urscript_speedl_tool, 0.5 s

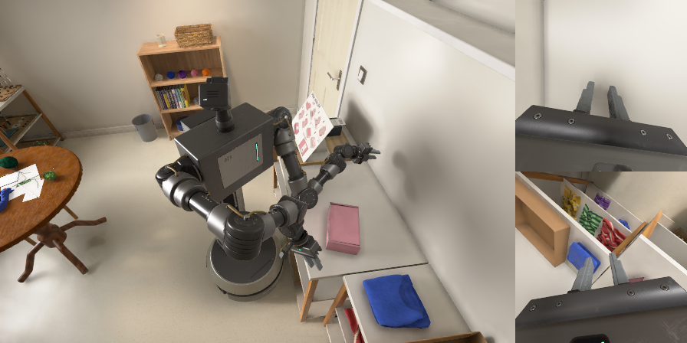R 170 936 398, 44 82 -37, -63 57 53, 30. L 575 911 970, 92 33 20, 33 -94 4, 26. Base. Camera 1127, -4 72 69, 100 5 0

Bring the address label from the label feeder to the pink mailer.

speedl(in_tool([0.000, 0.000, 0.000, 0.00, 0.00, 0.00]), a=5) # right
rq_move(186) # right
speedl(in_tool([0.305, 0.010, 0.069, -0.20, 1.32, -0.27]), a=5) # left
rq_move(195) # left
set_base([0.000, 0.000, 0.000])
